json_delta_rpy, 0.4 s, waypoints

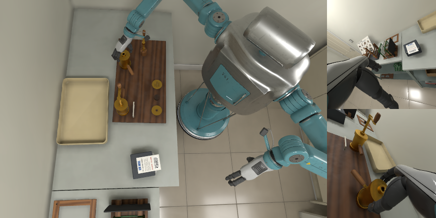R 418 -507 117, 0 0 -100, 100 -1 0, 73, tips 15 3 125, 21 90 125, 4 91 125. L 441 279 337, 0 0 -100, -100 0 0, 96, tips 15 12 123, 21 -106 124, 4 -106 125. Base. Camera 725 49 1142, -25 -17 -95, -76 65 9

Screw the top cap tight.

{"right": {"position": {"x": 0.1, "y": -2.0, "z": 0.0}, "rotation": {"roll": 0.2, "pitch": -0.2, "yaw": 36.3}, "thumb": {"thumb_x": 0.2, "thumb_y": -0.5, "thumb_z": 0.0}, "index": {"index_x": 0.0, "index_y": -0.2, "index_z": 0.0}, "middle": {"middle_x": 0.2, "middle_y": -0.3, "middle_z": 0.0}}, "left": {"position": {"x": 0.2, "y": 0.0, "z": -0.2}}}
